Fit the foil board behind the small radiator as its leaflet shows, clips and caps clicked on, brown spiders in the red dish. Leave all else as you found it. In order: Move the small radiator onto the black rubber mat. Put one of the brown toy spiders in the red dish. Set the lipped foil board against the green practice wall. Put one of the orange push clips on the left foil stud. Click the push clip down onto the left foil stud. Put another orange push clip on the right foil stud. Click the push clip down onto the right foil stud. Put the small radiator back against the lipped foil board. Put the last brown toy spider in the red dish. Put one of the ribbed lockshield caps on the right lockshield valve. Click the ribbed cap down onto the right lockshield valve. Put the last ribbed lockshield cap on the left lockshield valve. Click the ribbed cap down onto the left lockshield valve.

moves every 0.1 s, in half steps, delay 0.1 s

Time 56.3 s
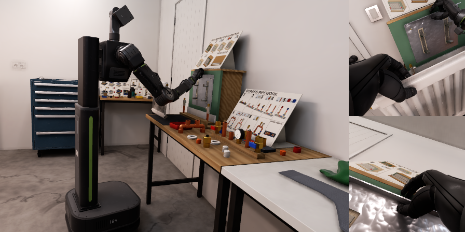C509 R551490693567504574507400499021t513523605i520555606m505558605r492534555l482533550e488528595 L465511726535589470409524465017t513475604i517445605m503446605r490447602l477446591e354484745

R495500491 Lr500503499l500501500
R490500487m501500501
R483498479m501499500
R473498471m500497500
R463496460m500497499e467532477
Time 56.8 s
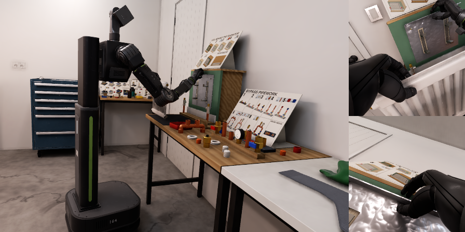C509 R550490691567504574507400499021t513523605i520555606m506558606r492534555l482533550e486530593 L465511726535589470409524465017t513475604i517445605m503446605r489447602l476446591e354484745

R449494447e453540468
R446490428
R451484407
R465482410
R479486438
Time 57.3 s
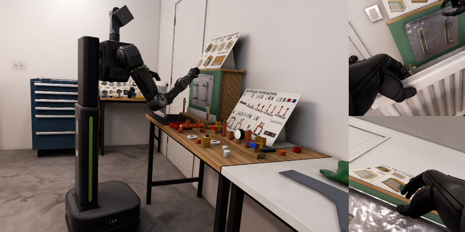C509 R541489678567504574508400499020t513523605i520555606m506555605r492534555l482533550e475538583 L465511726535589470409524465017t513475604i517445605m503446605r489447602l476446591e354484745

hold
hold
hold
hold
hold
